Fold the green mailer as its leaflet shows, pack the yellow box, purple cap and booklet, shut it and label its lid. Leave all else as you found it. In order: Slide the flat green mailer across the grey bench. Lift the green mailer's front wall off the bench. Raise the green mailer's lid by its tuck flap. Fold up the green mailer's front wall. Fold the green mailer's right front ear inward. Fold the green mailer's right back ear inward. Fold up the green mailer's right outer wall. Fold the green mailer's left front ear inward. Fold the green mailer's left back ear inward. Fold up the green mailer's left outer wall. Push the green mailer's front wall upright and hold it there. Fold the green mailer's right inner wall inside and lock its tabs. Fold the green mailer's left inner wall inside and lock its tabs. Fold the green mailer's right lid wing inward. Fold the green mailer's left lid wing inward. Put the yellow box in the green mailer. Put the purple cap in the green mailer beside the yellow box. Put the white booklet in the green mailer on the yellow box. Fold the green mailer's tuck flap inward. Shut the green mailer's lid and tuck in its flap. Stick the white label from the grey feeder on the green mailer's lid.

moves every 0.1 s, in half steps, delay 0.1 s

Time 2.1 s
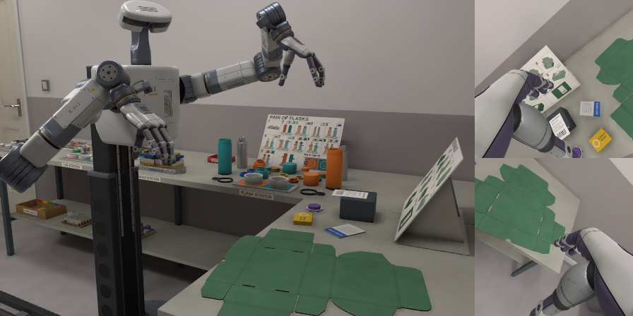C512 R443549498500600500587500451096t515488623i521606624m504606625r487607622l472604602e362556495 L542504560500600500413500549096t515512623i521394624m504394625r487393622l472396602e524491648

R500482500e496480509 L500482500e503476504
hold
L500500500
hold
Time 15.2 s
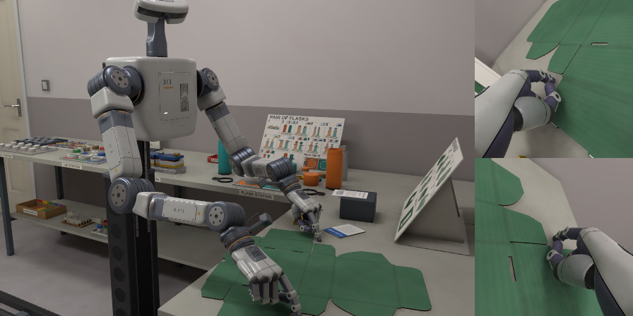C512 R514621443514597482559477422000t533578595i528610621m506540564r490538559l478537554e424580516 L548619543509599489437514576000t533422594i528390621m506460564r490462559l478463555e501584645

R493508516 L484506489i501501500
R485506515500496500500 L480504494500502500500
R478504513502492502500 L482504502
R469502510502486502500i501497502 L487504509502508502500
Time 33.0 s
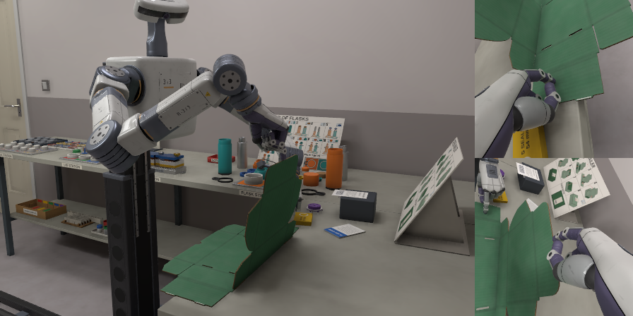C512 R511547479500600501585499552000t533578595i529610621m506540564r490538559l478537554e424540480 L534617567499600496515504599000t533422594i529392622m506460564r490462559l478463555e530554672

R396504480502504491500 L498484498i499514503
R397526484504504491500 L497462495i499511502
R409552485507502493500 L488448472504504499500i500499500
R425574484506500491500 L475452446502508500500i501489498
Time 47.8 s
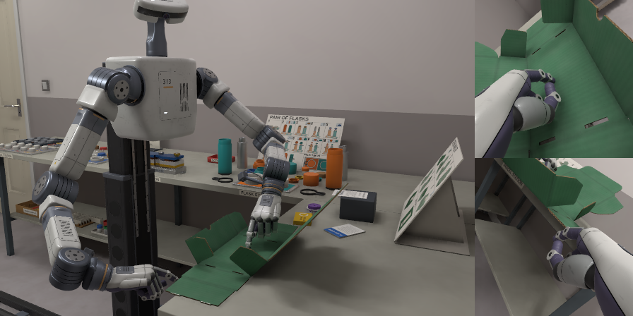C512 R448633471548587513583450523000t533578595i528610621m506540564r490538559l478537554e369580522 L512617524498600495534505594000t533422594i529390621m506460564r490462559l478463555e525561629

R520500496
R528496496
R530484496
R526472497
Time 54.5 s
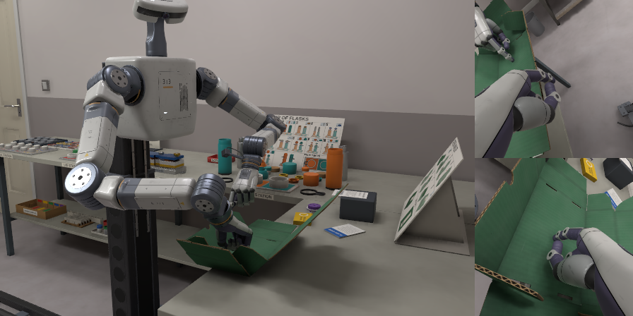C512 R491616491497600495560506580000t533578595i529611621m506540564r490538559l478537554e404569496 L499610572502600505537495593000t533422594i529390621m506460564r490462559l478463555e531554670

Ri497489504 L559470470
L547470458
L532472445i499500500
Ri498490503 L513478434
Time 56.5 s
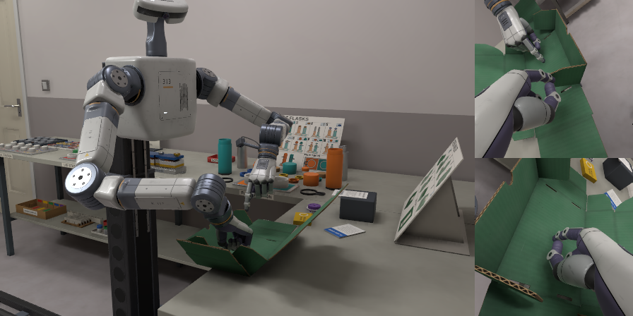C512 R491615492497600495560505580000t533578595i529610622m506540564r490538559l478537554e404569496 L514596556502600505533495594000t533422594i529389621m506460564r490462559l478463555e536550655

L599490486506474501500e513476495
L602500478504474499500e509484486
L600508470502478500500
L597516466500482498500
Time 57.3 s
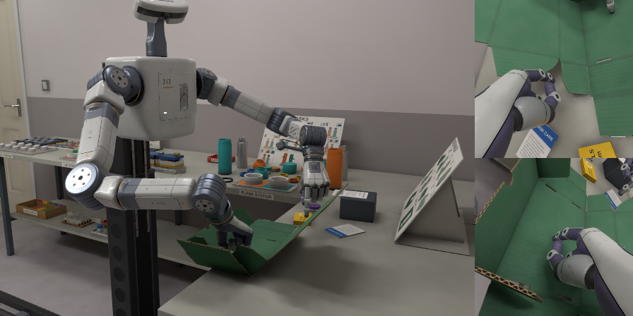C512 R491616492497600496560505580000t533578595i529610621m506540564r490538559l478537554e404569496 L551600548500600509504491600000t533422594i529390621m506460564r490462559l478463555e539545648

L473550509
Ri497486503 L451522520498496498500
L441492522496492499500
L436474515494490499500
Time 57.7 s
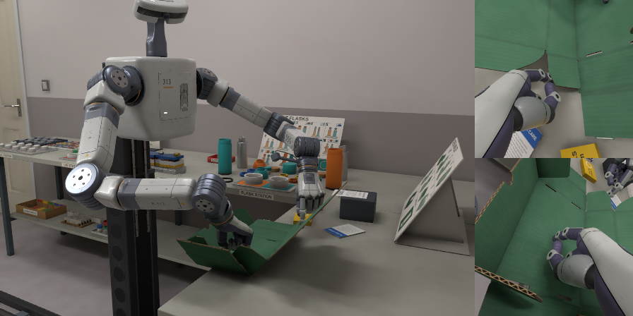C512 R491616492497600496560505580000t533578595i529610621m506540564r490538559l478537554e404569496 L545607551500600507501493600000t533422594i528389621m506460564r490462559l478463555e536550650

L429474502492488502500i501501500e495504527
Ri497485504 L429482484490486502500
L432496467492486500500i502500500
L441510451492486500500
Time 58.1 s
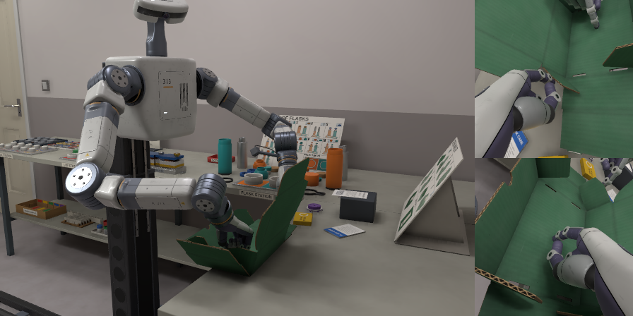C512 R491616492497600495560505580000t533578595i529610621m506540564r490538559l478537554e404569496 L531602550500600501491499600000t533422594i528392622m506460564r490462559l478463555e535552656

L453520440490486500500
L471526438492486500500i501498500
L491530443493488497500
L501528455493490497500
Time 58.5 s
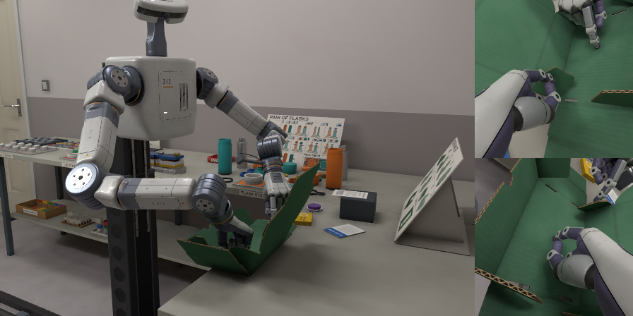C512 R491616492497600495560505580000t533578595i529610621m506540564r490538559l478537554e404569496 L522606539501600494481506598000t533422594i529391622m506460564r490462559l478463555e530559648

Ri496484505 L506520470496494499500i501497499
L505510487i500499499
L502502502
Ri497485505 L498492521i500499499
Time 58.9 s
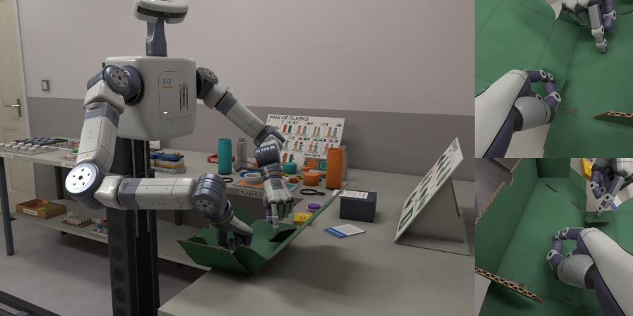C512 R491615492497600496560505580000t533578595i529610622m506540564r490538559l478537554e404569496 L522609534502600492477509597000t533422594i530389621m506460564r490462559l478463555e527563643

L498482539
Ri497485504 L505472556500500500500
Ri497486504 L515462566498500500500i499500500
L511462577492500500500i499501500e512472591
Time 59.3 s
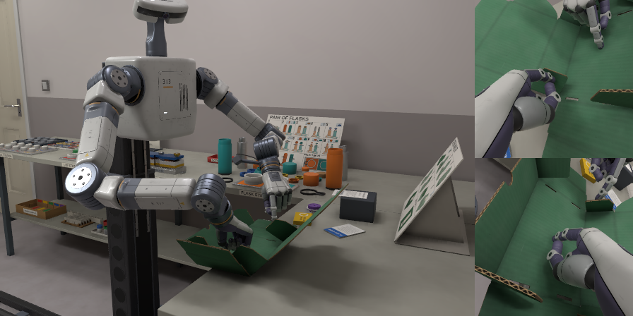C512 R491615492497600496560505580000t533578595i529610622m506540564r490538559l478537554e404569496 L522604543502600491477509597000t533422594i530389621m506460564r490462559l478463555e528561651

L491474589483504497500
L466496595476502495500
Ri496487503 L444516589474498493500
L430536577475494495500
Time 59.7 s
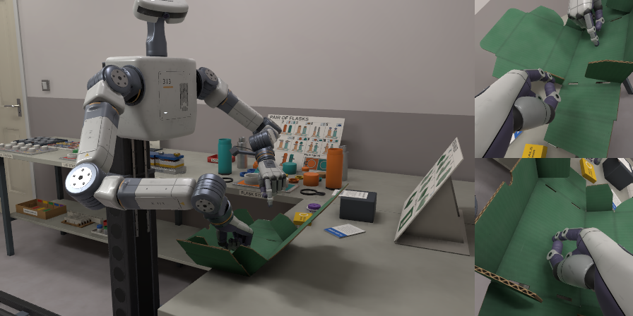C512 R491615492497600496560505580000t533578595i529610622m506540564r490538559l478537554e404569496 L519599562506597478479523595000t533422594i529390621m506460564r490462559l478463555e527558674

L421552565476490495500i500500501
Ri497486503 L421566553476486495500
L427572545478486494500
Ri497486504 L441582532480486494500i500501500
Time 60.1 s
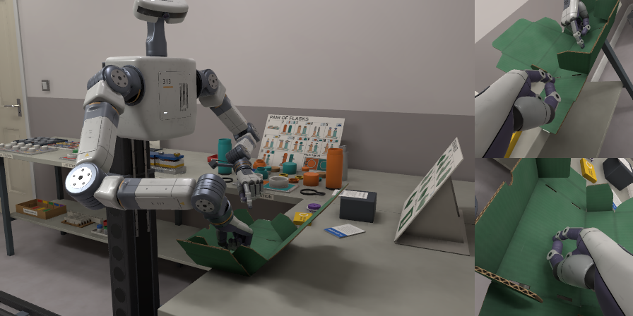C512 R491616492497600496559505580000t533578595i529610621m506540564r490538559l478537554e404569496 L503610575512591461473541587000t533422594i529389622m506460564r490462559l478463555e506566694

Ri497485504 L462596512485488495500e360550516
L483600495491492496500
L506576480
L518550476
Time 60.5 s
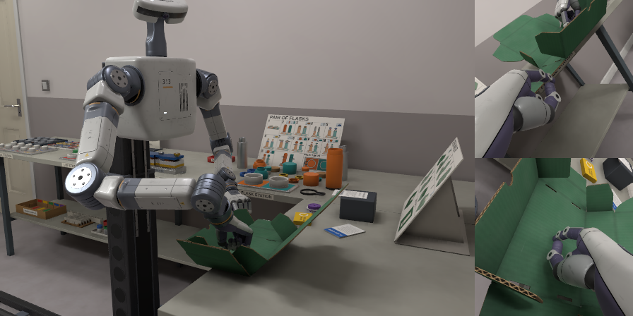C512 R491616492497600496560505580000t533578595i528610621m506540564r490538559l478537554e404569496 L496628577518587454468550581000t533422594i529390621m506460564r490462559l478463555e478576699

L518528480500500500500
Ri497485505 L510516488
hold
hold
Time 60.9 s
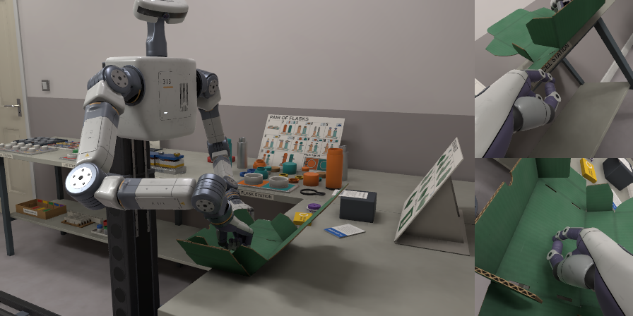C512 R491616492497600496560505580000t533578595i529610621m506540564r490538559l478537554e404569496 L498633574518587453468550581000t533422594i529390621m506460564r490462559l478463555e475580694

L504500497
hold
hold
L507502493
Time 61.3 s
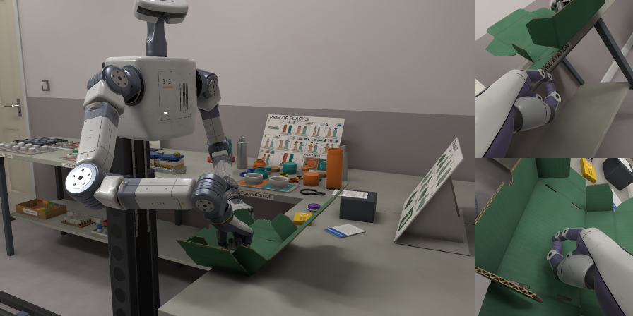C512 R491615492497600496560505580000t533578595i529610622m506540564r490538559l478537554e404569496 L499633574518587453468550581000t533422594i529390621m506460564r490462559l478463555e475580694

L512500487
L518498480
Ri497486504 L520494478
L520482478
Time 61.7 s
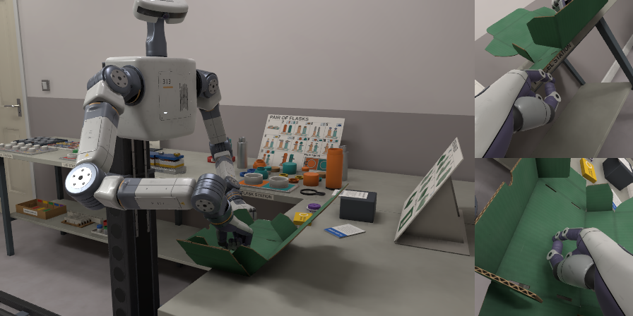C512 R491615492497600496560505580000t533578595i529610622m506540564r490538559l478537554e404569496 L501632571518587453469550581000t533422594i529390621m506460564r490462559l478463555e478580692

L518466480502504500500
Ri497486503 L520452486504512501500
L520446488509522504500i500497499
L521446484511526504500
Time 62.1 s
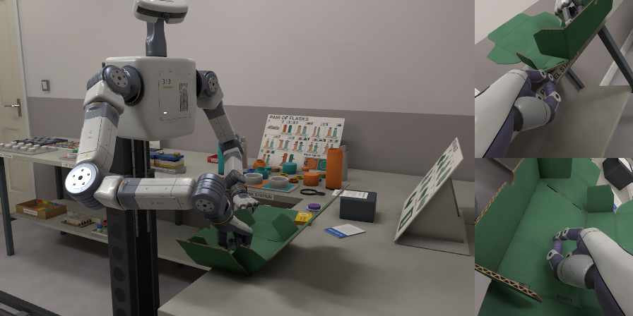C512 R491615492497600495560505580000t533578595i527610621m506540564r490538559l478537554e404569496 L504625568515588454473548583000t533422594i529393622m506460564r490462559l478463555e490577691

L522448475513528504500
Ri499485504 L518452466513528504500i499496498
L514458458513528504500
L511468453513528504500
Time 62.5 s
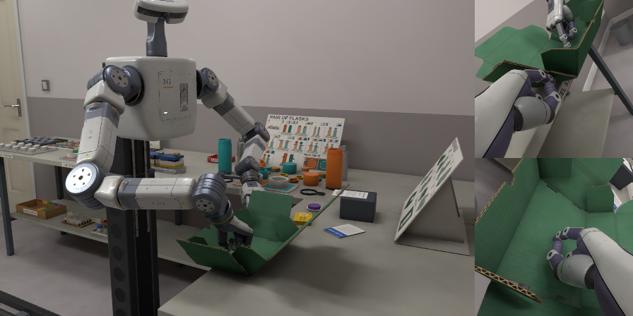C512 R491615492497600495560505580000t533578595i528609621m506540564r490538559l478537554e404569496 L507615563505591460490540591000t533422594i528391622m506460564r490462559l478463555e516564685

L507476452511524502500
L497486456506514501500
L491496463
L488500472
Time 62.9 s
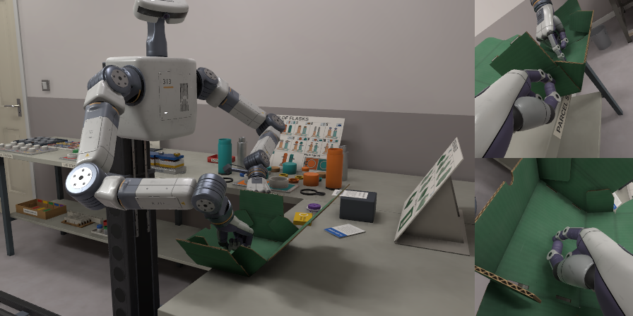C512 R491615492497600495560505580000t533578595i528609621m506540564r490538559l478537554e404569496 L508611555500594465502535594000t533422594i528393622m506460564r490462559l478463555e530554672

L495502485i501493498
Ri499485505 L502502500i502492497
L509504516i503491497
L513508536i503492497
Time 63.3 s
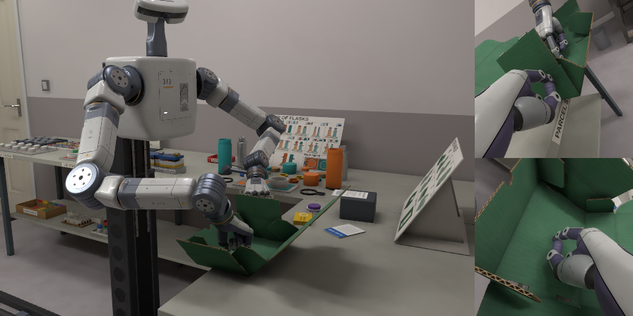C512 R491615492497600495560505580000t533578595i529609621m506540564r490538559l478537554e404569496 L507611554500594465502535594000t533422594i528391622m506460564r490462559l478463555e530555670

Ri499485504 L509516555
Ri499486504 L496526570
L472524573
L443506571498494500500i500503501e450512575
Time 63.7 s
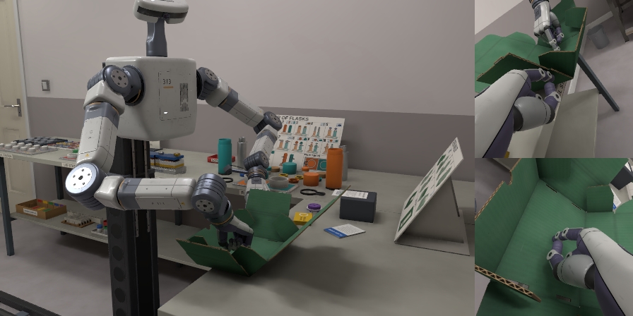C512 R491615491497600496560505580000t533578595i529610622m506540564r490538559l478537554e404569496 L507614567499594465502535594000t533422594i530385619m506460564r490462559l478463555e528553681

L424496556496486499500i499505502e430532569
L413500525490474500500e405564547
L413510493485466499500e376596521
L420514467485462499500e355606498
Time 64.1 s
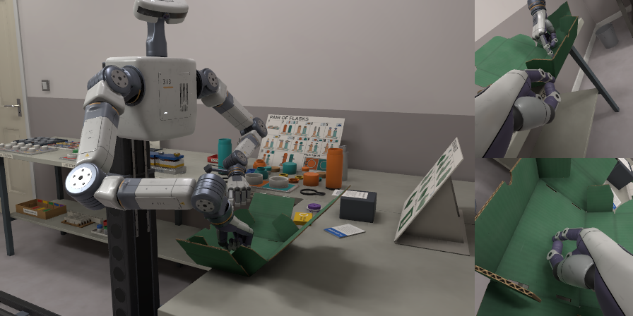C512 R491615491497600495560505580000t533578595i529610622m506540564r490538559l478537554e404569496 L491614576504592461490540591000t533422594i529389621m506460564r490462559l478463555e513560694

Ri499487503 L435516448489462498500
L455516425491464498500
L481508414495474497500
L509494421500488498500
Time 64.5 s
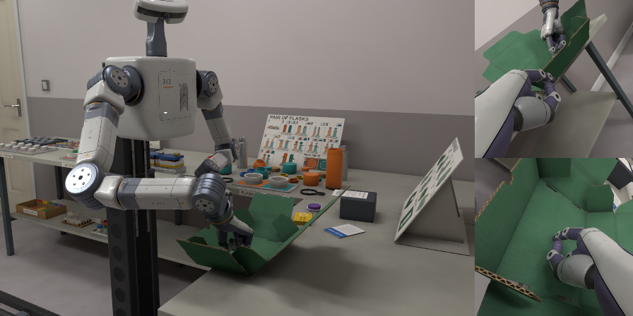C512 R491615491497600495560505580000t533578595i529610621m506540564r490538559l478537554e404569496 L479617564516588456468547582000t533422594i529390621m506460564r490462559l478463555e485580688

Ri499486504 L535482438509502502500
L553472459518516507500e603486445
L545454479518516509500e608474458
L516432497515500505500e552488465
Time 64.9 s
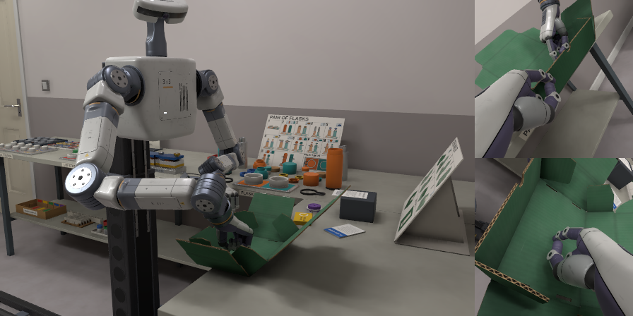C512 R491616491497600495560506580000t533578595i529610621m506540564r490538559l478537554e404569496 L486612553514592462470540586000t533422594i529391622m506460564r490462559l478463555e490585674

R493522497 L495424503511480504500i499499499e495512462
R493520497i498486504 L497430496507466505500
L514448487507462505500
R495518497 L534466477509462506500
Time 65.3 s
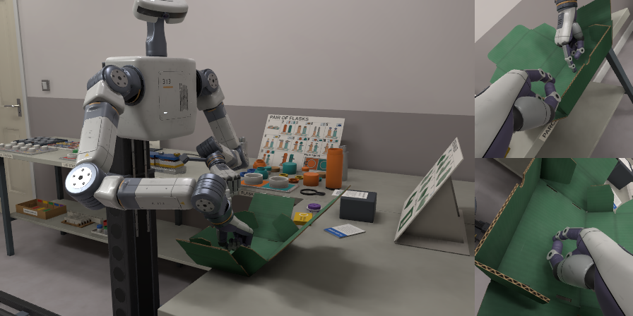C512 R491615491497600495560506580000t533578595i528610621m506540564r490538559l478537554e404569496 L486598553515594471455533583000t533422594i529390621m506460564r490462559l478463555e494585665

L547478468510462508500
R495516497 L552482463510462508500e497506413
L551482459510462508500e504498409
R495514497 L555484456510462508500e498492407
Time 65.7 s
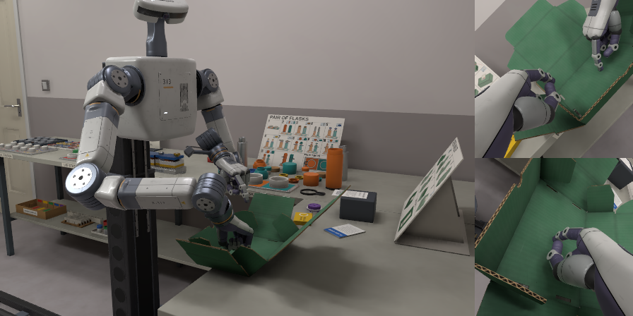C512 R491615492497600495560506580000t533578595i528609621m506540564r490538559l478537554e404569496 L496593548516597482432524569000t533422594i529390621m506460564r490462559l478463555e489589649

R495514497 L557488450510462510500e491488406
R495512497 L556492446511464512500e498480407
R495512497 L554496444509464513500e521468410
R495512497i500488504 L549498449509470513500e542460426
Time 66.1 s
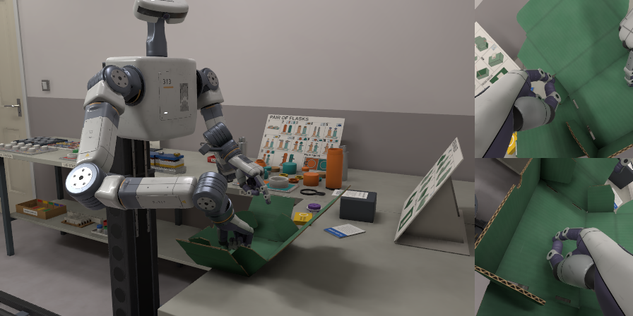C512 R491615492496600494560507580000t533578595i528609622m506540564r490538559l478537554e404569496 L507590538511599493414513550000t533422594i529390621m506460564r490462559l478463555e489586629

R495510497 L542498457506476511500e546458442
Ri500489503 L529498470504484507500e531468463
L517500482503490504500e518482480
hold
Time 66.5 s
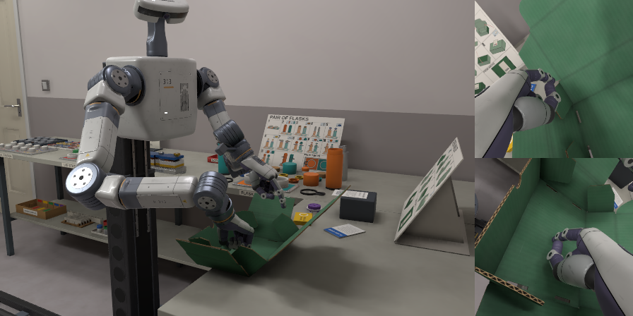C512 R491615492496600494560507580000t533578595i528608622m506540564r490538559l478537554e404568496 L515590531505600498407505536000t533422594i529390621m506460564r490462559l478463555e496578616

Ri500490503
hold
Ri500491502
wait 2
Ri501491503 L500502498
hold
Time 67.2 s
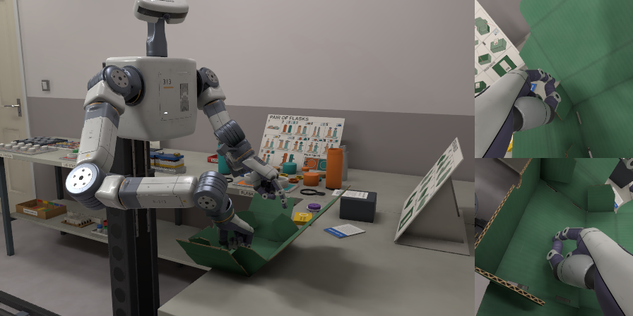C512 R491615492496600494560508580000t533578595i528609622m506540564r490538559l478537554e404569496 L515590530505600498406505535000t533422594i529390621m506460564r490462559l478463555e497577615

hold
Ri501491502
Ri501492502
hold
Lt501507509i499497499m500500504
Lt500535528i497490495m500494525r500501512l500501502
Lt492576531i494486491m499466548r498484543l500499527
Lt484598509i494484488m498421542r496440555l496468550
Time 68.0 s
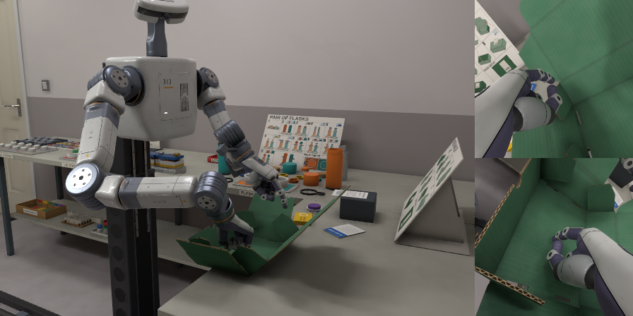C512 R491615492496600493560508579000t533578595i529609621m506540564r490538559l478537554e404569496 L515590530505600498406505535000t533429604i528387620m506460570r490463561l478463555e497577615

Lt486578492i495488490m499419522r496411535l490425537
Ri500493503 Lt494548481i498493494m500444499r499422506l491416507
Lt499522486m500479494r501458489l494440480
Lt495509492m500490495r501485491l500476482
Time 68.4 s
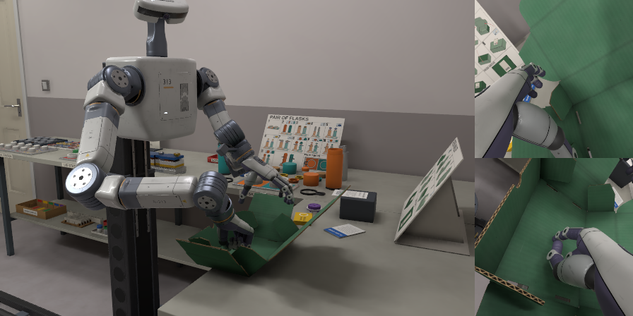C512 R491615492496600493560508579000t533578595i529609621m506540564r490538559l478537554e404569496 L515590530505600498407505535096t520527614i521371607m504379613r486384613l470400603e497577615

Lt496504497m500494497l500492491
Ri501494502 Lt498501499r500497498
Lt502501499
Lt498500499
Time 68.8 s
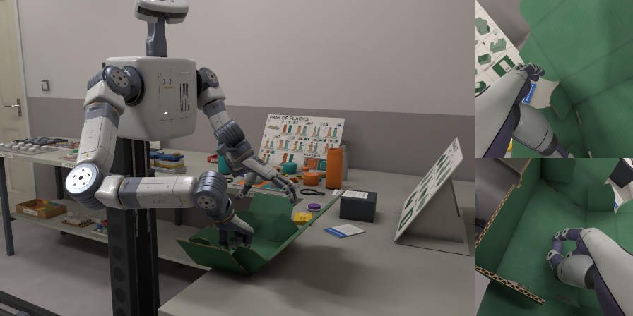C512 R491615492496600493560508579000t533578595i529609622m506540564r490538559l478537554e404568496 L515590530505600498407505535096t516537608i521370607m504370608r487370604l469375584e497577615

L502502498t498500499
Ri501495501 L501512496e506498501
L503524493501498504500e513494504
L508542490501498506500e524488505
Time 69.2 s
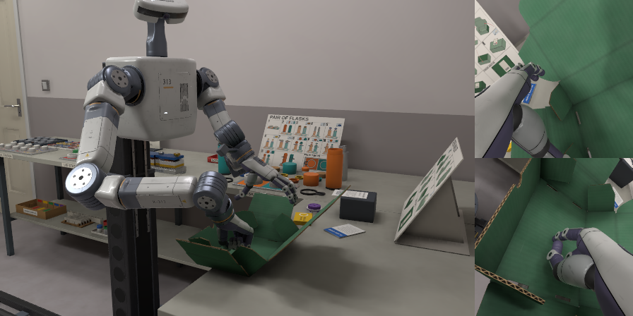C512 R491615492496600493560508579000t533578595i529610622m506540564r490538559l478537554e404569496 L515591530505600498407505535096t515537606i521370607m504370608r487369604l469375583e498577615

Ri501494502 L509552486502498508500e529486504
L506552491e517494505
L500540498501500504500
L487526505
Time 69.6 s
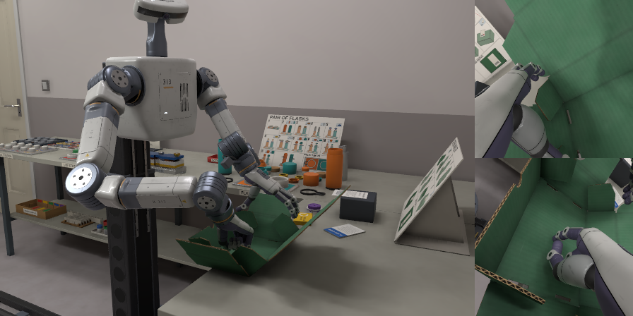C512 R491615491496600493560508579000t533578595i529610621m506540564r490538559l478537554e404568496 L516600528500600500406501534096t515537606i521370607m504370608r487369604l469375583e502575616

L477512509500500502500
L472502512503500504500
L468500513503500505500
Ri501493502 L468502513503500505500
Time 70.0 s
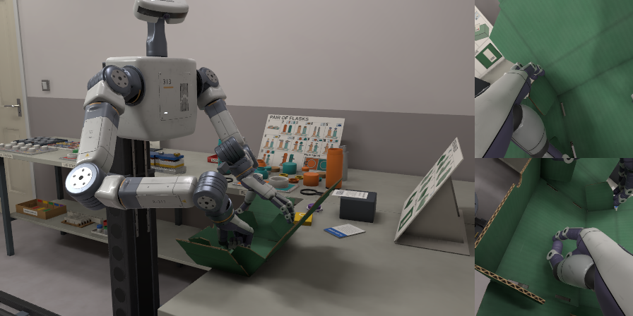C512 R491615491496600493560508579000t533578595i529610621m506540564r490538559l478537554e404568496 L512603530499600500406499534096t515537606i521370607m504367606r487369604l469375583e500577618

L467504511m500505503
L468510513m500506504
L469516510500500500500
L479524506496496491500m501507505
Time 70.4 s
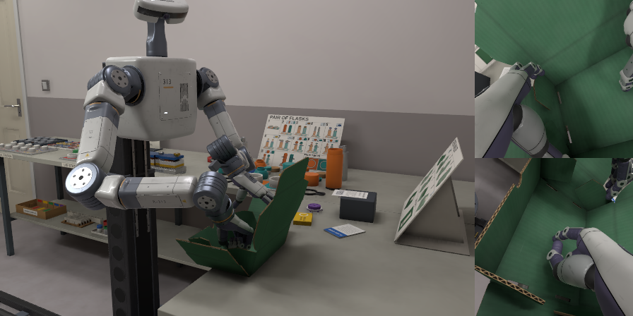C512 R491615492496600493560508579000t533578595i529610621m506540564r490538559l478537554e404568496 L506603532498600501406498534096t515537606i521370607m504366605r487369604l469375583e497579619

L487528498495490483500m501508505e491506504
L493522487498480488500m500509506e493494477
L497514476500470498500m500510506e495482452
L502512469501462504500e493474442
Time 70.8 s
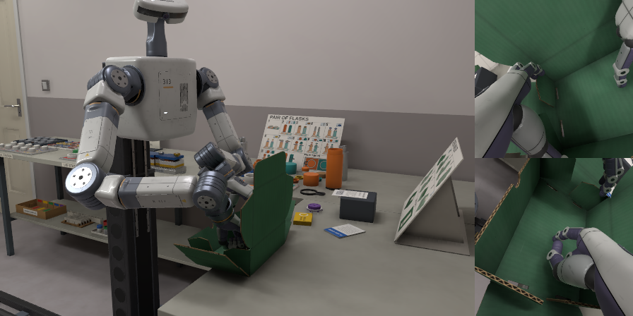C512 R491615492496600493560508579000t533578595i529609621m506540564r490538559l478537554e404568496 L502605532508600497404509527096t512537605i521370607m505368607r487369604l469375583e495580618

L504512469503460504500t504499501m499508504e490472441
L505512473503464504500t506500501e491472447
L506512478503470505500t507500501e495474456
L505512485501478504500t508500501e498480470
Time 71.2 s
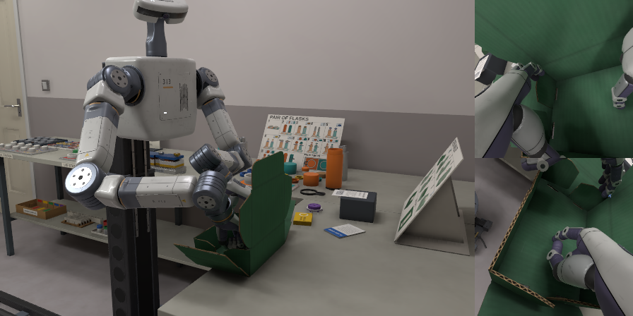C512 R491615492496600493560508579000t533578595i529609621m506540564r490538559l478537554e404569496 L502605527507600499400507502096t511536606i521370607m505370608r487369604l469375583e494574607

Ri500495502 L504514489500486502500t508500500e500486482
L505514495501492504500
Lt508500500
L504514497
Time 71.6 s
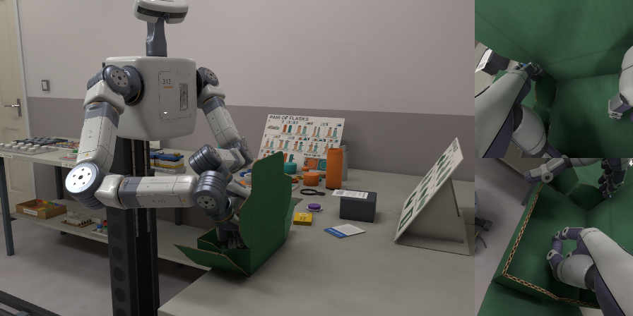C512 R491615492496600493560508579000t533578595i529609622m506540564r490538559l478537554e404568496 L503605525506600500400506493096t514537606i521370607m505371608r487369604l469375583e495570602

Ri500495502 Lm498505504
hold
R500510498i500496502 Lt505499500
R500506500
R500494500 Lm499505503
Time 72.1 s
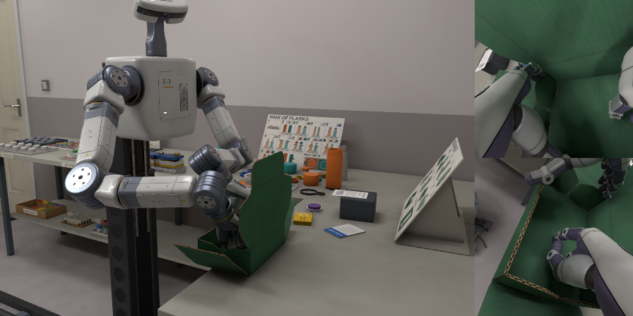C512 R491615492495600493560508580000t533578595i529609622m506540564r490538559l478537554e404568496 L502605524506600500400506492096t516537606i521370607m504370608r487369604l469375583e495570602

R499474496i501497501
R495450485i501497501 Lm499504503
R483430467i500503499 Lt502498502
R472422453502504500500i500504498
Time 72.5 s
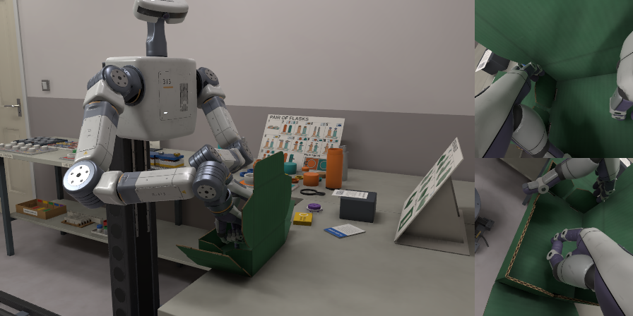C512 R490608490494599492560510580000t533578595i529605624m506540564r490538559l478537554e404567494 L503605524506600500401506492096t518537605i521370607m503370608r487369604l469375583e495570602

R464426442507508496500 Lt501497502
R455438436509510494500 Lm500504503
R447448431511514492500 Lt500498502
R443462428514516487500 Lt500497502
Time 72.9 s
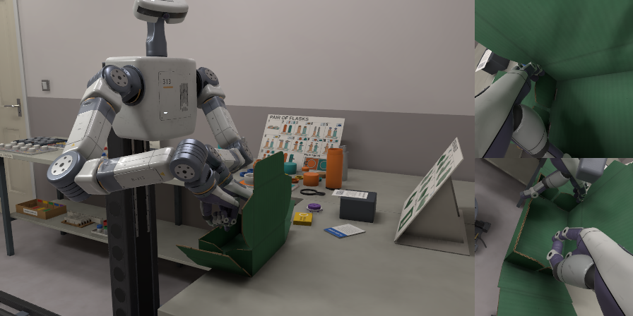C512 R481592478498600496564505576000t533578595i529609622m506540564r490538559l478537554e397560488 L503605524506600500401506492096t517537605i521370607m503370608r487369604l469375583e495570602

R438478425515520485500e443490499 Lm500503503
R434492424517522482500
R432504426518522480500 Lt500498502
R433510428518522480500 Lt500498502
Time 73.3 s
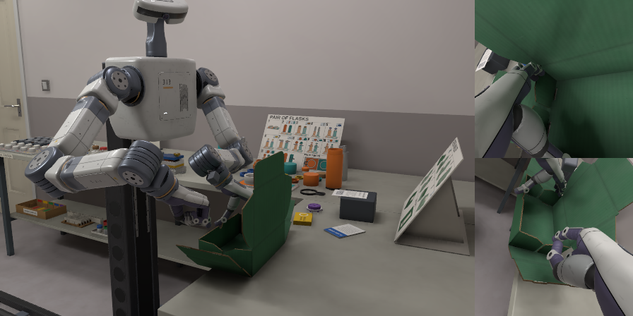C512 R468588463510599507575487565000t533578595i529609621m506540564r490538559l478537554e385557488 L502605524506600500401506492096t516536606i521370607m504370608r487369604l469375583e495571602

R433516430516522480500
R436522433515522481500 Lt499498502
R442534442511522484500
R453540456508518488500
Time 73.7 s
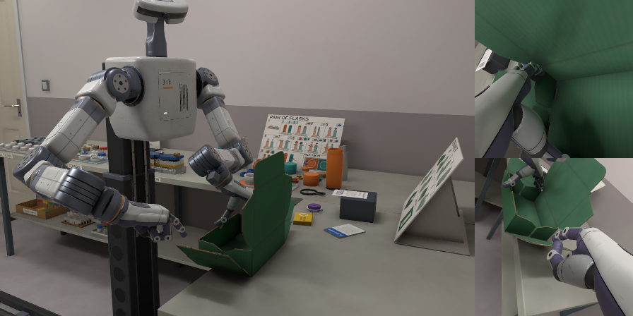C512 R454591449527595516581469550000t533578595i529609621m506540564r490538559l478537554e377557490 L502605524506600500401506491096t515536606i521370607m504369608r487369604l469375583e495571602

R468534472505512493500 Lm501504502
R483520485503506495500 Lt500498501
R495510493
hold
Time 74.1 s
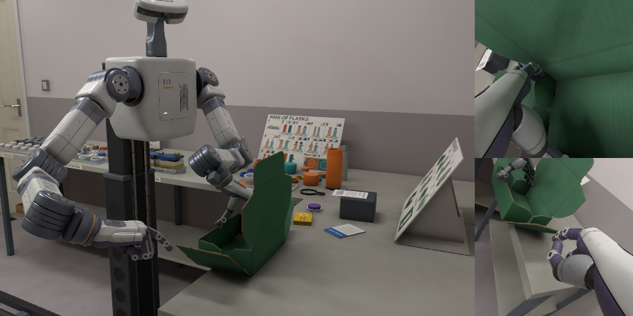C512 R448597444534592517582462542000t533578595i529609621m506540564r490538559l478537554e375559492 L503605524506600500401506491096t515536606i521370607m504370608r487369604l469375583e495571602

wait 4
R504502499 Lm501504503
hold
R504502499
hold
hold
Rt500499500i499500500 L504514501500500502500m500504504
